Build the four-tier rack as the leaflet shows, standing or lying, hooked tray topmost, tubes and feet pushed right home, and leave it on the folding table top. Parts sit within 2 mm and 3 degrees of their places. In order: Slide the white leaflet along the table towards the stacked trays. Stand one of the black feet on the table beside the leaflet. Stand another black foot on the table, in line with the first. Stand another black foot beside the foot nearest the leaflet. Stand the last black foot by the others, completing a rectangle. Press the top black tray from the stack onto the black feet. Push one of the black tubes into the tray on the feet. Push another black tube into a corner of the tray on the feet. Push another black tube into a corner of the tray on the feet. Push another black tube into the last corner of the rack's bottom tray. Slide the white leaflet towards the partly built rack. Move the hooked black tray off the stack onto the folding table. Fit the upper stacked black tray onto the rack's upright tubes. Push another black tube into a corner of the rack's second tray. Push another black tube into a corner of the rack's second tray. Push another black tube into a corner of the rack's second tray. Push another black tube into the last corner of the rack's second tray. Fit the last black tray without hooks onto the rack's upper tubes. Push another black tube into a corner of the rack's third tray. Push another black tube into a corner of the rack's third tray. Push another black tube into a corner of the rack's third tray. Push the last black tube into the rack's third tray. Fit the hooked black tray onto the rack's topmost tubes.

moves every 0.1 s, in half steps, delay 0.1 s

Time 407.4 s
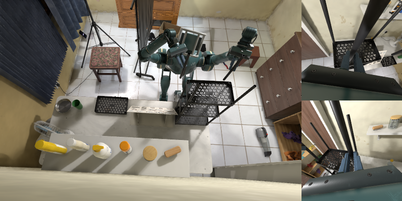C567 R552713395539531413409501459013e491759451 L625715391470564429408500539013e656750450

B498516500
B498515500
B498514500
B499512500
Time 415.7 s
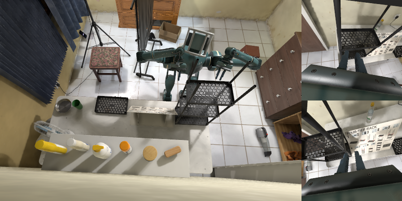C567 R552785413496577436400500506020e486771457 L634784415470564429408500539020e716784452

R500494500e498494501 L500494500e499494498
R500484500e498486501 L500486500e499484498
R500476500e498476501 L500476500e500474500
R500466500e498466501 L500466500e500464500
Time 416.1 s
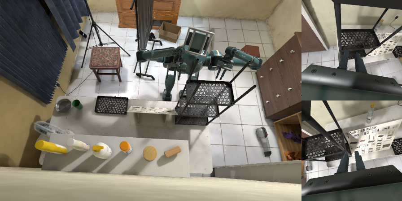C567 R552782413496577436400500506020e486770457 L634782415470564429408500539020e716783452

R500458500e500458500 L500456500e498456501
R500450500e501456502 L500450500e497452499
R500450500e503456501 L500450500e497454499
R500452500e502458499 L500452500e497456499
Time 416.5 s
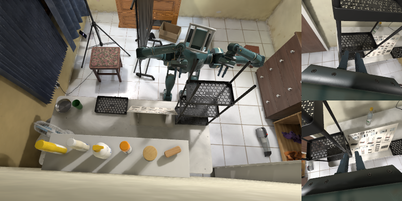C567 R552772413496577436400500506020e486761457 L634771415470564429408500539020e715774452

R500456500e500460500 L500458500e497458499
R500462500e498462501 L498462501e500460500
R500462500e498462501 L498462501e500460500
R500462500e498462501 L500462500e500460500
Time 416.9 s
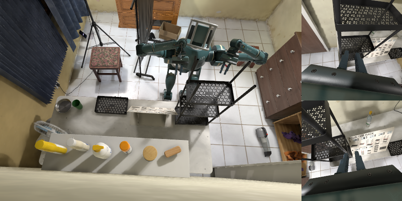C567 R552763413496577436400500506020e487752457 L633762415470564429408500539020e715764452

R500460500e500460500 L500460500e500460500
R500462500e500460500 L500460500e500460500
R500460500e500460500 L500460500e500460500
R500460500e498460501 L500462500e500460500
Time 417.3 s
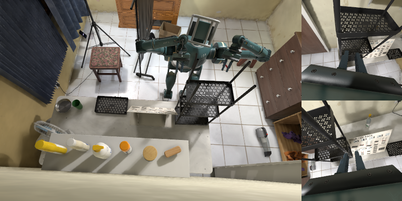C567 R552754413496577436400500506020e487743457 L633753415470564429408500539020e715756452

R500460500e500460500 L500460500e500460500
R500460500e500462500 L500460500e500460500
R500462500e500462500 L500462500e500460500
R500462500e500460500 L500462500e500460500
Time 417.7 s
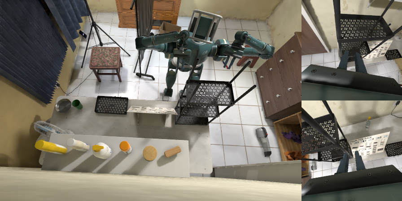C567 R552745413496577436400500506020e487734457 L633744415470564429408500539020e715747452

R500460500e500460500 L500460500e500458500
R500460500e500460500 L500460500e500460500
R500460500e500460500 L500460500e500460500
R500460500e500460500 L500460500e500460500
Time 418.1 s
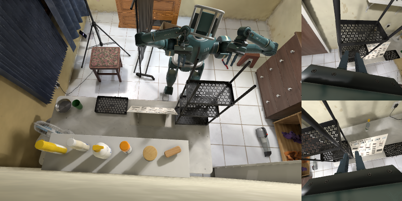C567 R552736413496577436400500506020e487725457 L633735415470564429408500539020e715738452

R500464500e498462501 L500464500e502462499
R500472500e496464499 L500472500e504466501
R500482500e496476499 L500482500e503476501
hold
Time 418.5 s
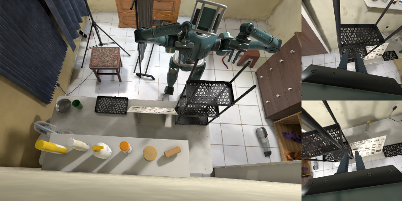C567 R552729413497577436400500506020e486717457 L633728415470564429408500539020e715729452

hold
hold
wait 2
B500499500
B500497500
